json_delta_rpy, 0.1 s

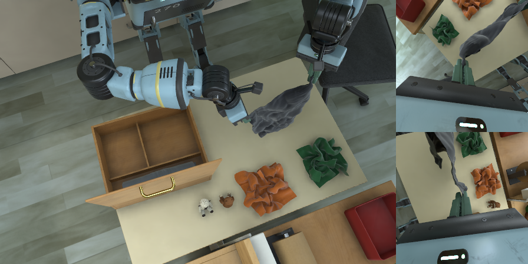R 582 38 1041, 25 42 -88, 97 -10 23, 2. L 566 237 1135, 24 -1 -97, -77 -60 -19, 2. Base. Camera 902 -242 2017, -31 13 -94, 35 94 1

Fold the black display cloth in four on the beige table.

{"right": {"position": {"x": 2.6, "y": -3.6, "z": 4.3}, "rotation": {"roll": -1.8, "pitch": -0.5, "yaw": 0.0}, "grip": 0.00}, "left": {"position": {"x": 3.2, "y": -0.3, "z": -4.4}, "rotation": {"roll": 0.6, "pitch": -1.0, "yaw": -3.7}, "grip": 0.00}}
